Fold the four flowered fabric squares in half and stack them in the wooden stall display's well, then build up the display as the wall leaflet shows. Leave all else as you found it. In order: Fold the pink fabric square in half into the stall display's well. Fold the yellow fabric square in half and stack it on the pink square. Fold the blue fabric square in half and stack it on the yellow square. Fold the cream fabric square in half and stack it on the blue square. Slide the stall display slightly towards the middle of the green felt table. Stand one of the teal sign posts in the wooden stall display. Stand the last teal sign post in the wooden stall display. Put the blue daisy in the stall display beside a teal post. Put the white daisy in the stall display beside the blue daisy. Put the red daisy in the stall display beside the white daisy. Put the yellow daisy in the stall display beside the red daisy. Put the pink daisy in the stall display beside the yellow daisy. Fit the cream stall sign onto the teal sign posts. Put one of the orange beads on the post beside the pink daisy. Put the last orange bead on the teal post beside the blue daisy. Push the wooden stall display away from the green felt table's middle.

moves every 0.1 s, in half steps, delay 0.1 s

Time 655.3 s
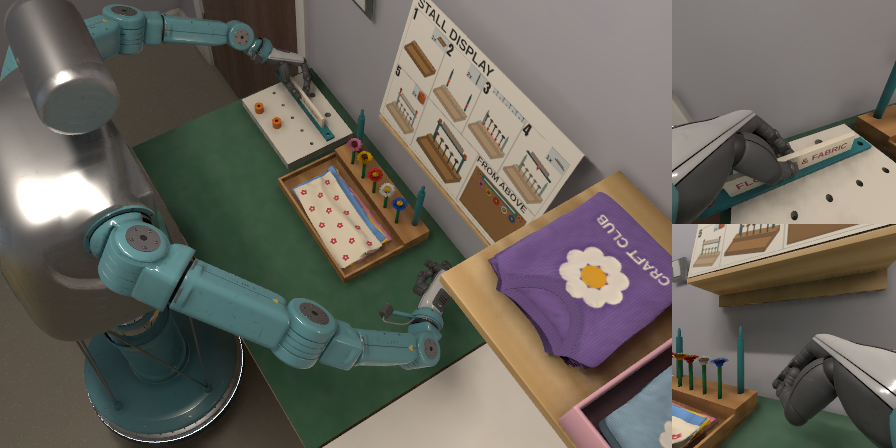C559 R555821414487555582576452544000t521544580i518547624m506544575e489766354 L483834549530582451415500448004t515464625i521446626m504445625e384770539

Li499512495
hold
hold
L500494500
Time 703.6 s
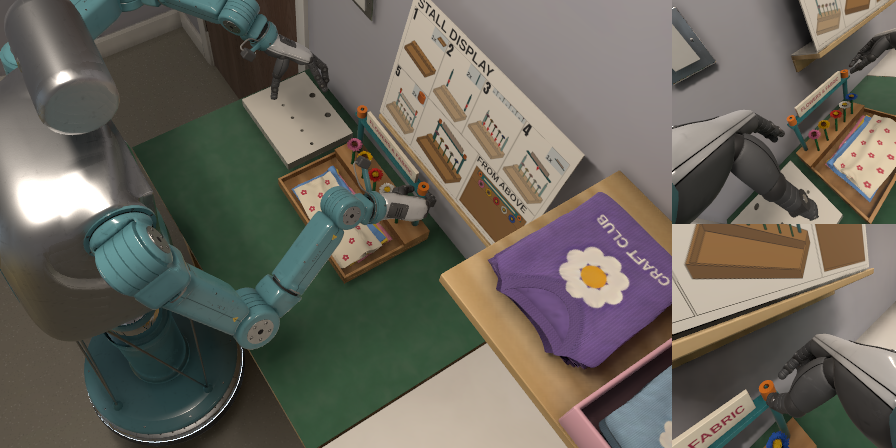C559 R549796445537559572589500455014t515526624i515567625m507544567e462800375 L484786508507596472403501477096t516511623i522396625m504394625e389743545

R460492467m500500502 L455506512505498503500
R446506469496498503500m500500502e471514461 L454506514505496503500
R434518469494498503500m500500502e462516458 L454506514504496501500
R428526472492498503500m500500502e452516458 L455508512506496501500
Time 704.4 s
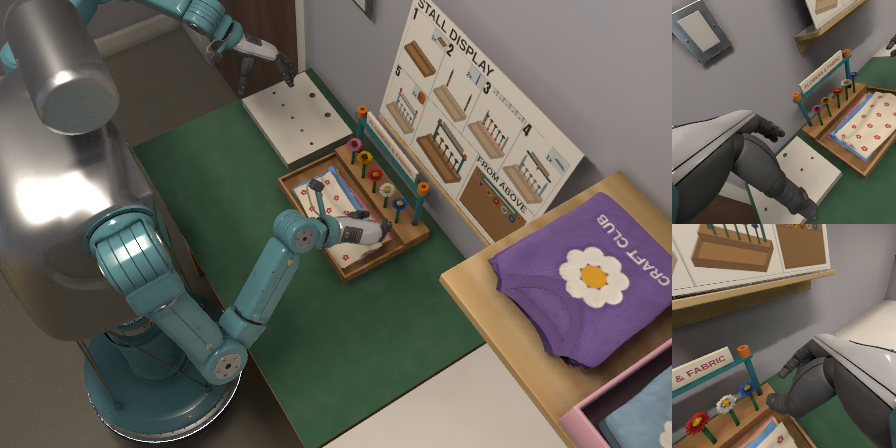C559 R523802432533565568590500457016t515526624i515569625m507544572e446806359 L464789514506598479404500471096t515512623i522396625m504393625e373743550

R430542504494498503500 L458506514504498501500
R429546513494498503500 L462506513504496501500
R428550519492498503500 L463506511504496501500
R429550523493498505500 L467506508505498503500
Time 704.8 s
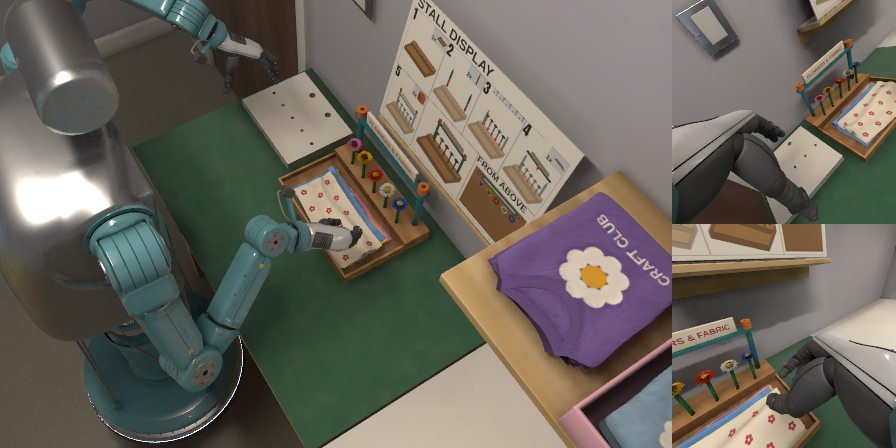C559 R508811433531569565591500458016t515526624i515569625m507544574e434808356 L455790517506598483405500469096t515512623i522396625m504393625e364742551

R431550524493498505500e448504505 L469504510
R437550525494498503500e454502504 L475504508502498502500
R442548527494498503500e471500499 L479504506
R444544526494498503500e486500499 L481504505502498502500
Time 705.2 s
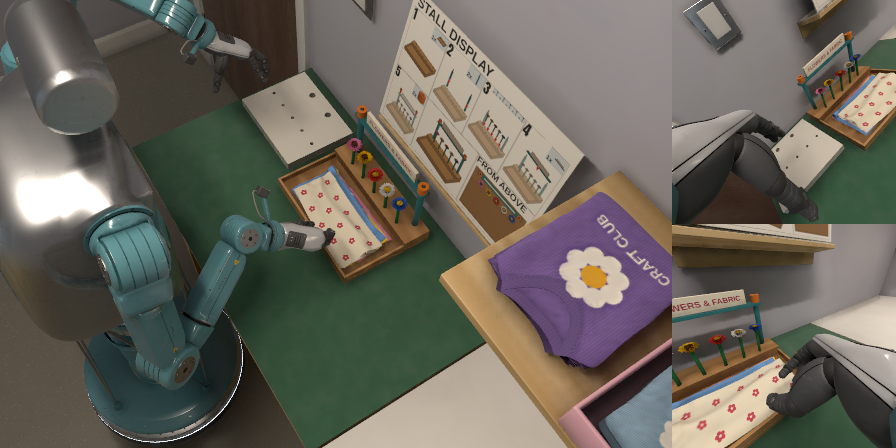C559 R495821437528573563591500459016t515526624i515569625m507544574e423809358 L449791518505599485405500468096t515512623i522396625m504393625e358742552

R446540528e487500504 L485502505
R452538527496500503500e491502508 L489502504
R460534525496500503500e503502506 L492500501
R473534519496498503500e505500505 L496500501502500500500
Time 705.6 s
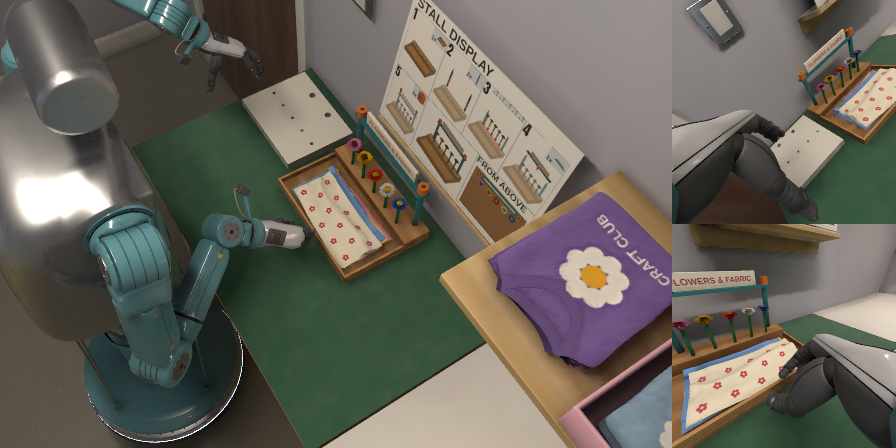C559 R483830443527575560591500459016t515526624i515569625m507544574e419810358 L446791520504599486406500467096t515512623i522396625m504393625e355742552

R484534513e501500504
R492532510e509500503
R499530508e514500500
R503526506e516500499
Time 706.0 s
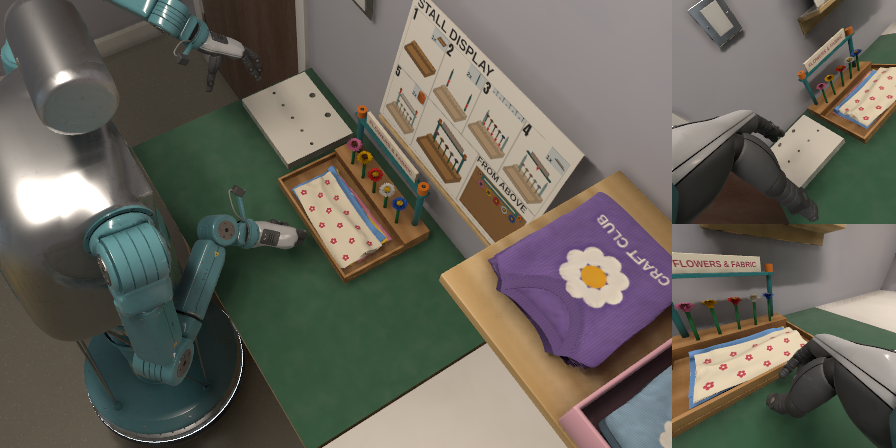C559 R480837446526576559592500460016t515526624i515569625m507544574e420810359 L445791520505599487406500467096t515512623i522396625m504393625e354742551

R505522503e516500499
R503518504e512500500
R503514504
hold
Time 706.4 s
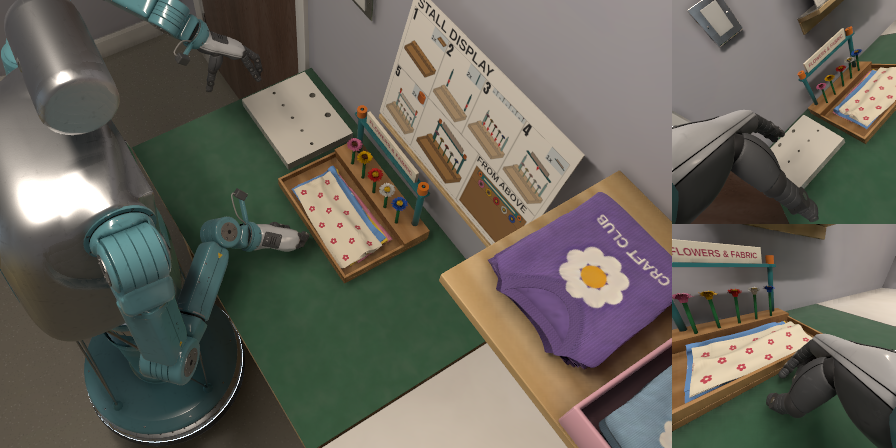C559 R480842447525576560592500460016t515526624i515569625m507544574e423810359 L445791520505599487406500467096t515512623i522396625m504393625e354742551

hold
hold
R500500502498500500500
R501500506
R502500510
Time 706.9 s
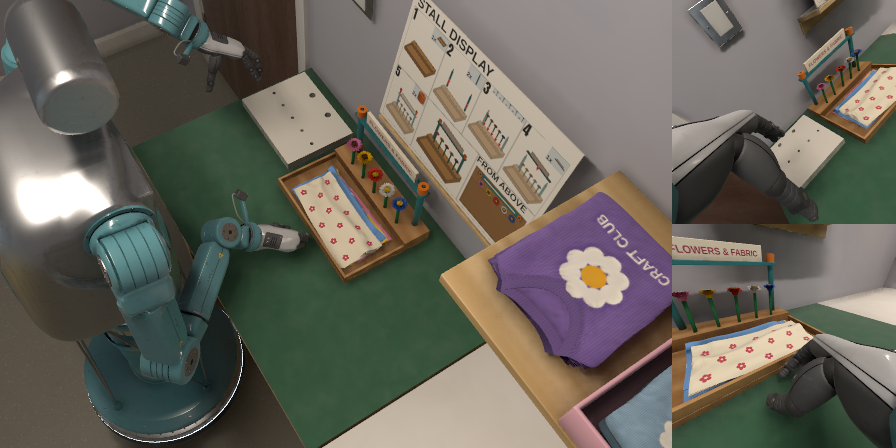C559 R481842447525576559592500460016t515526624i515569625m507544574e424810359 L445791520505599487406500467096t515512623i522396625m504393625e354742551

R502502512
R504502509
R505500505
R505498503
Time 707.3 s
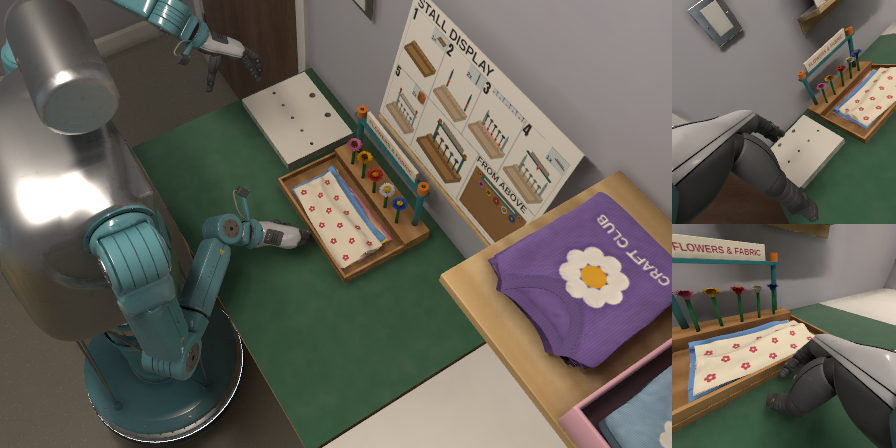C559 R481843449525577559592500460016t515526624i515569625m507544574e424810362 L445791520505599487406500467096t515512623i522396625m504393625e354742551

R505500503
R505500503
R505500503
R507500503
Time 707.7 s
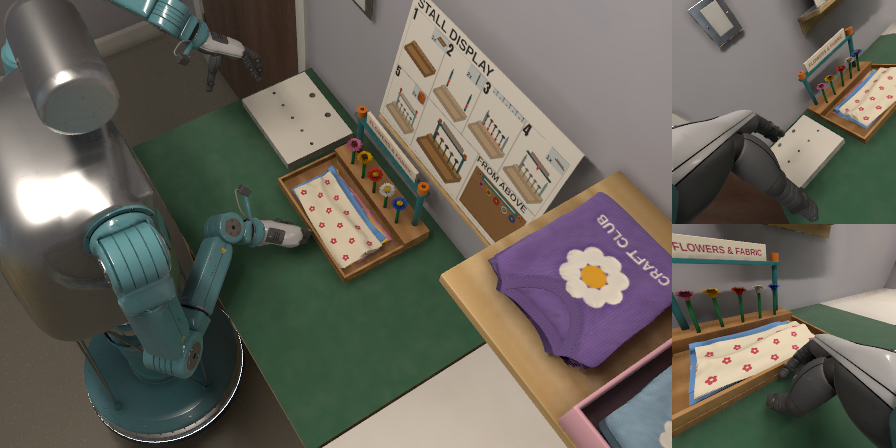C559 R482843450525577559592500460016t515526624i515569625m507544574e425810362 L445791520505599487406500467096t515512623i522396625m504393625e354742551

R507500503
R507500505
R509500506
R510500510e513500506
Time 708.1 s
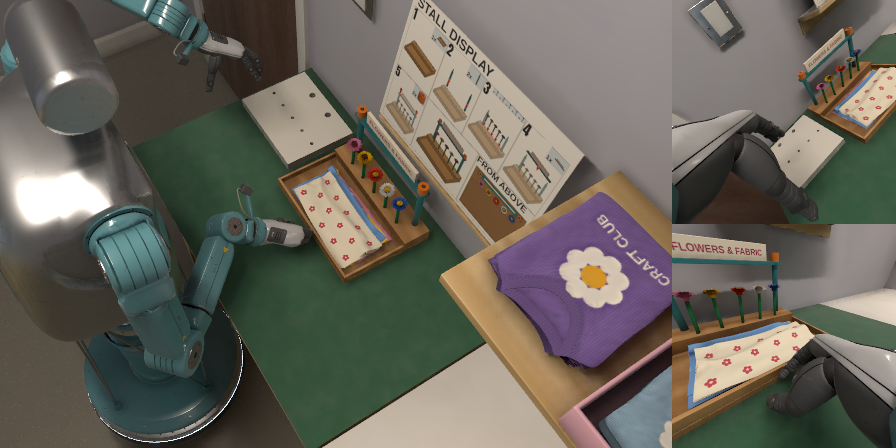C559 R483843450525577559592500460015t515526624i515566625m507544574e425810363 L445791519505599487406500467096t515512623i522396625m504393625e354742551

R512500512i500504501e523500504
R514500512i500505502e527498503
R516500509i500506502e527498501
R516500509i500508502e523498504
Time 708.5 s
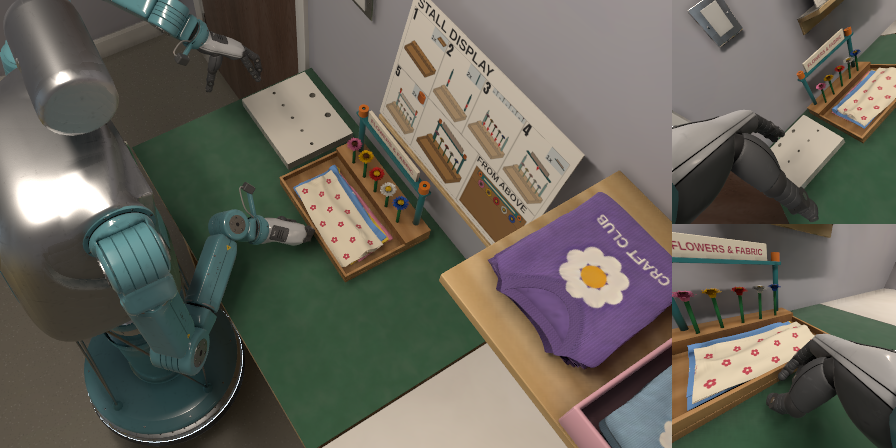C559 R484843452525577559592500460013t515526624i515564624m507544574e428810364 L445791519505599487406500467096t515512623i522396625m504393625e354742551

R516500511i500510502e517500505
R516500511i500511502e514500508
R516500509i500512502
R516500509i500512501
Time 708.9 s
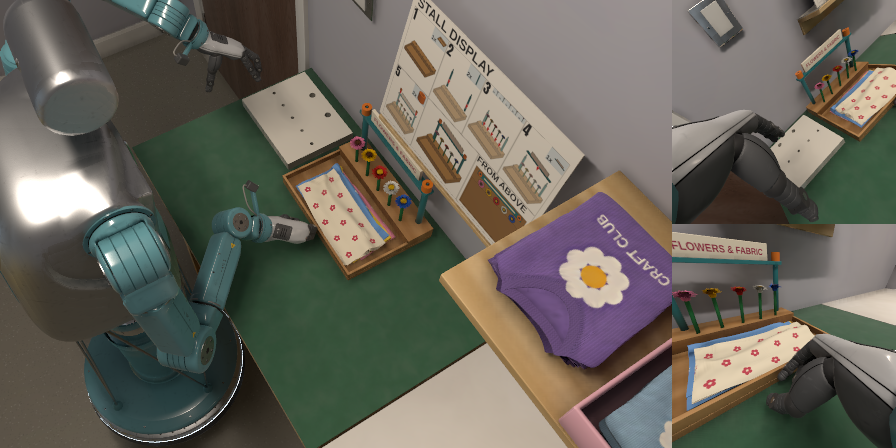C559 R486843453525577559592501460013t515526624i515564625m507544574e431810365 L445791519505599487406500467096t515512623i522396625m504393625e354742551

R516500509i500513501
R516500507
R516500507i500513502
hold
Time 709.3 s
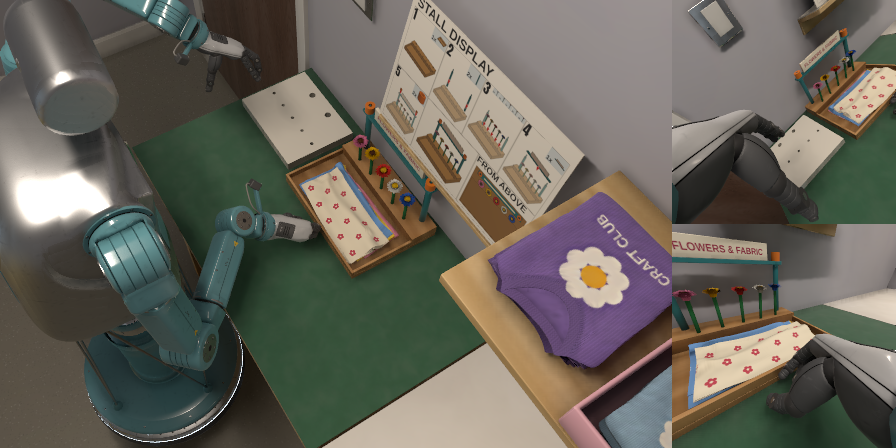C559 R488843454525577559592501460015t515526624i515567625m507544574e432810366 L445791520505599487406500467096t515512623i522396625m504393625e354742551

R511498506
Ri500511501
hold
hold
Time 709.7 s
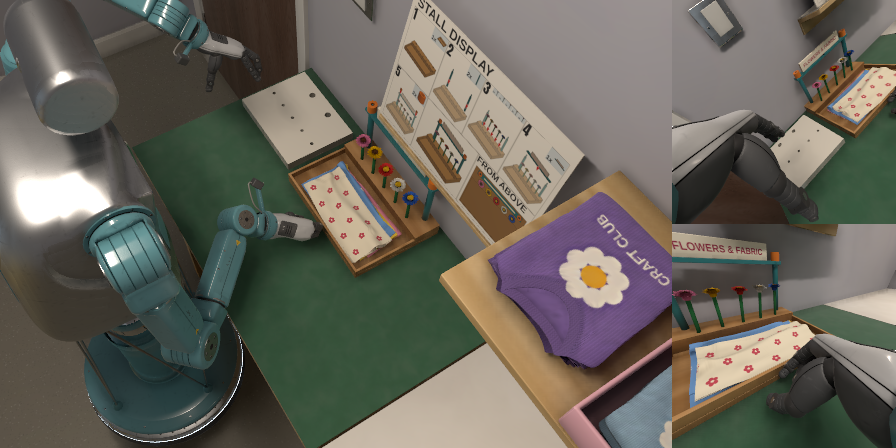C559 R489843455525577559592501460016t515526624i515570626m507544574e433810366 L445791520505599487406500467096t515512623i522396625m504393625e354742551

Ri500508501
hold
Ri500506500
Ri500505500
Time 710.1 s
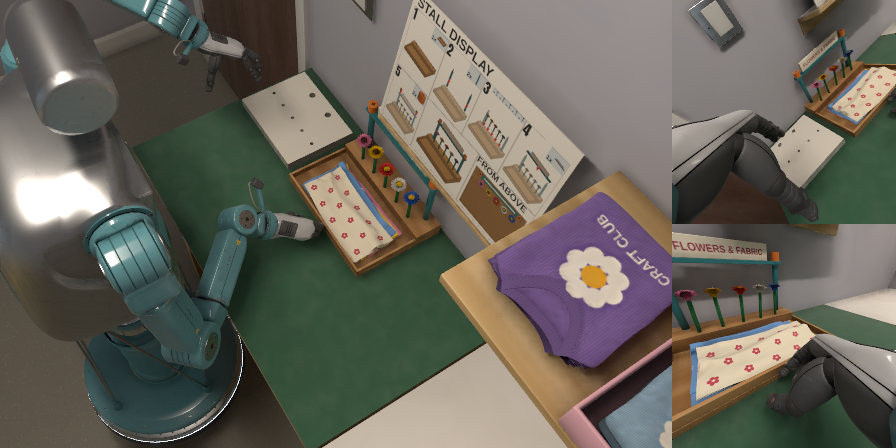C559 R489843455525577559592501460017t515525624i515572626m507544574e433810367 L445791520505599487406500467096t515512623i522396625m504393625e354742551

hold
Ri500504501
R502498500t501493500i501512500
R497496496t500487500i501519499
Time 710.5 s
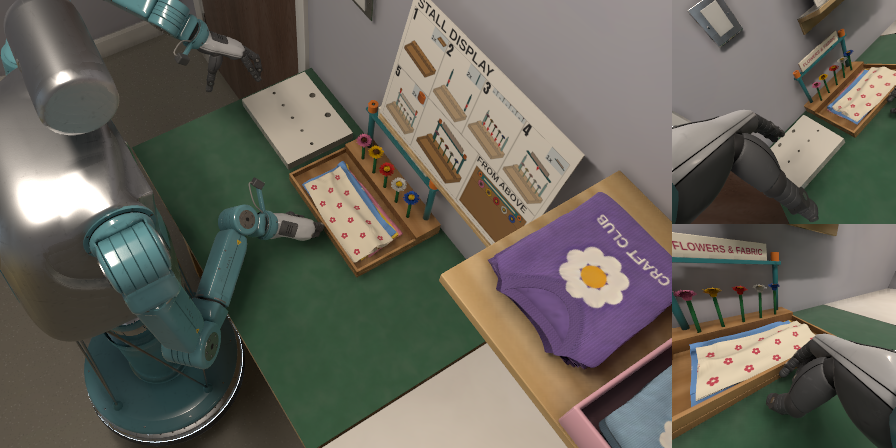C559 R489843455525577559592501460017t515525624i515571626m507544574e433810367 L445791520505599487406500467096t515512623i522396625m504393625e354742551

R490494492t500482500i502527498
R485490484t500481500i502532496
R482486481t500481500i503533494
R484480480502498498500t500483500i503528493
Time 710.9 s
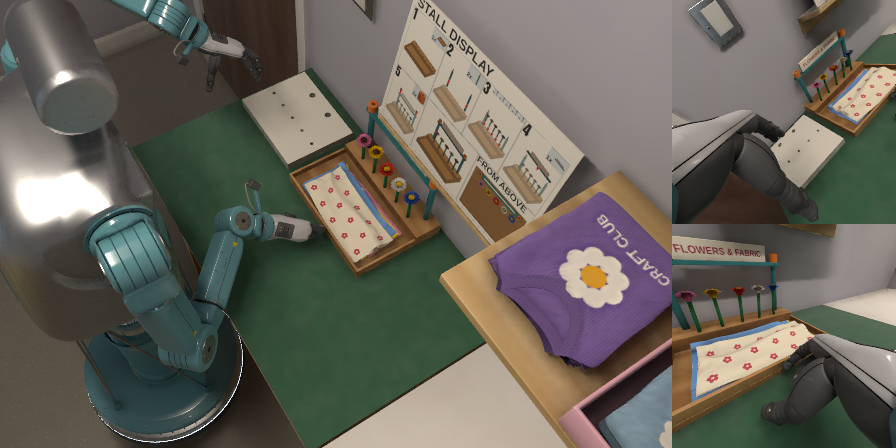C559 R487842453525577559592501460044t515508624i516591625m507544574e431810364 L445791520505599487406500467096t515512623i522396625m504393625e354742551

R488472478504496497500t500485499i503523491
R493462471506496497500i500505498e505490459
R496456466508496497500i498491505
R500452465508496497500i497486507
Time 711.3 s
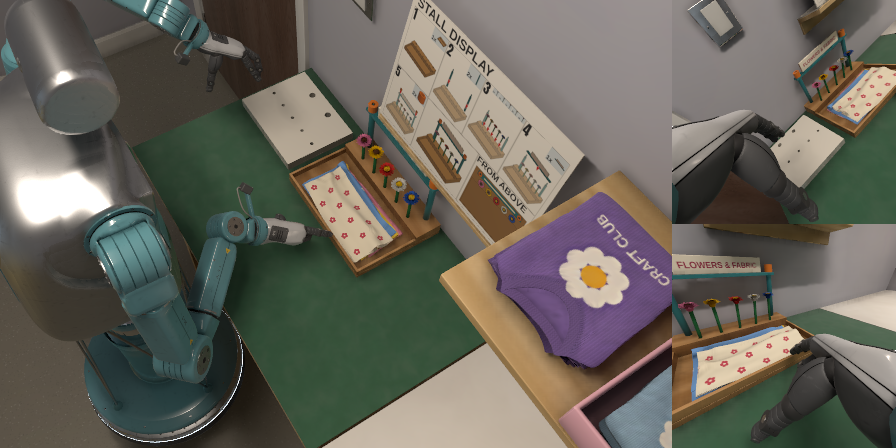C559 R484836448525575561592500462078t515489623i518621616m507544574e430809358 L445791520505599487406500467096t515512623i522396625m504393625e354742551

R504452465506496497500i498489505
R508454466506494497500
R510458468506494499500
R512460465506496499500e519480456
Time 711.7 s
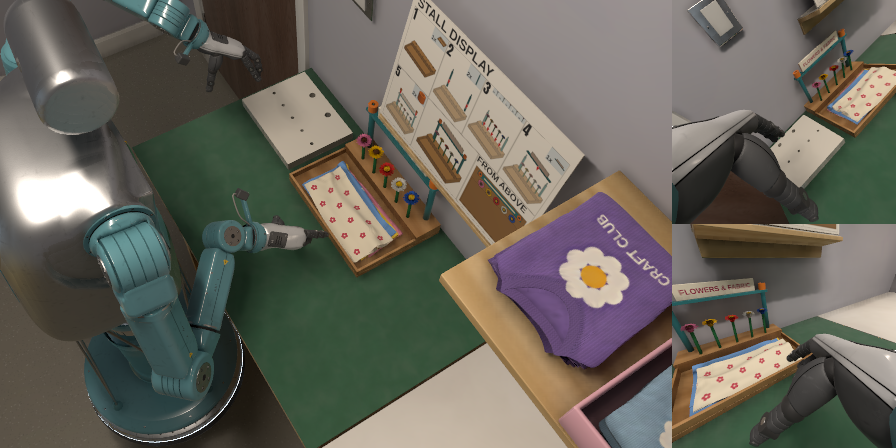C559 R485826441525571566594500465073t515487623i515606623m507544574e432806348 L445791520505599487406500467096t515512623i522396625m504393625e354742551

R512462465506496497500e520478454
R512464465506496497500e518474454
R514466467506496497500e517474456
R515468469506496497500e515472459
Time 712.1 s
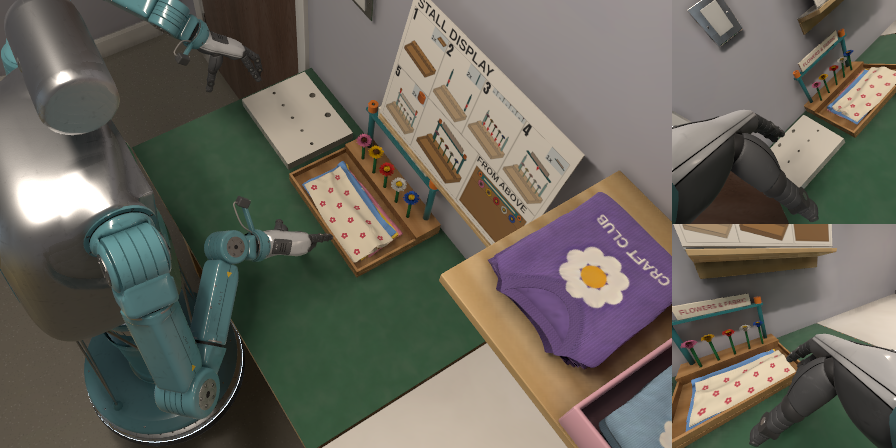C559 R487817434523568569595500468072t515487623i515606623m507544574e435801339 L445791520505599487406500467096t515512623i522396625m504393625e354742551

R513472471504498499500e514474463
R512476476504498499500e512474467
R511480480504498499500e511476472
R511486482504498497500e510478474
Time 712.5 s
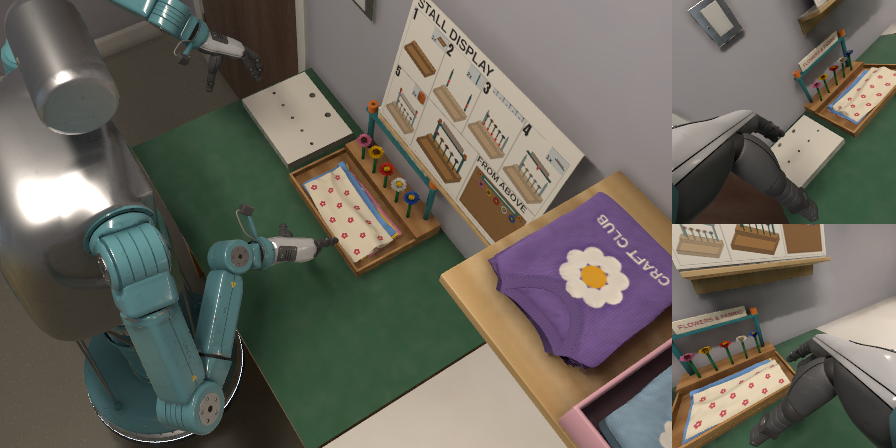C559 R490811428523565572595500470072t515487623i515606623m507544574e439796331 L445791520505599487406500467096t515512623i522396625m504393625e354742551

R507488484
R506492489
hold
R502498498
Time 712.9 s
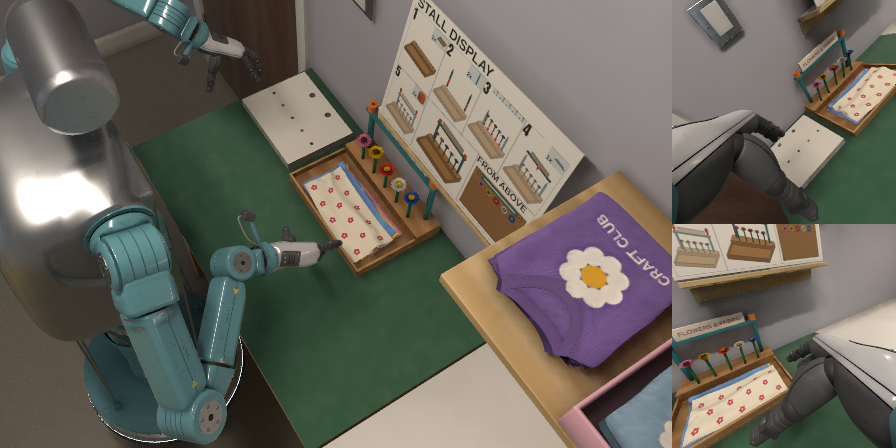C559 R491808425523564573596499471072t515487623i515606623m507544574e440792327 L445791520505599487406500467096t515512623i522396625m504393625e354742551

hold
hold
hold
hold
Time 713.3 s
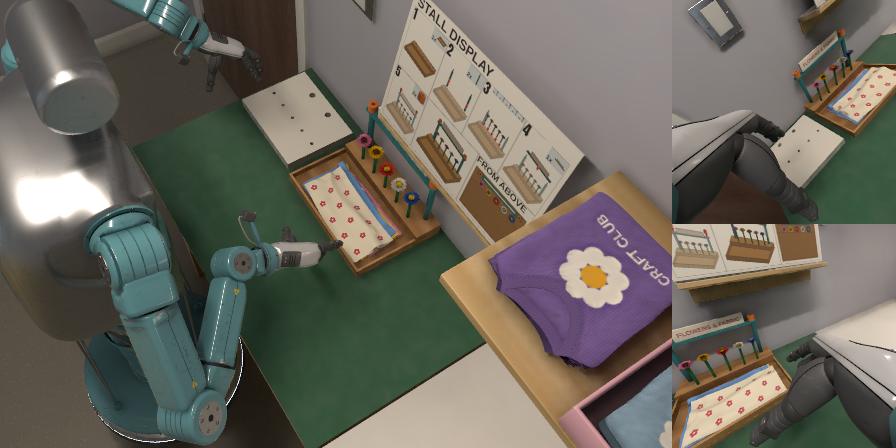C559 R492808424523564573596499471072t515487623i515606623m507544574e440792326 L445791520505599487406500467096t515512623i522396625m504393625e354742551

hold
hold
hold
hold
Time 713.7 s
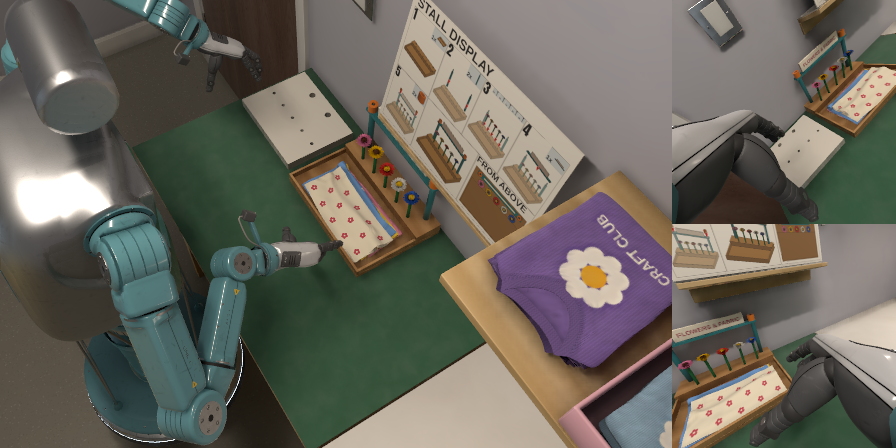C559 R492808424523564573596499471072t515487623i515606623m507544574e440792326 L445791520505599487406500467096t515512623i522396625m504393625e354742551

hold
hold
hold
hold
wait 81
done
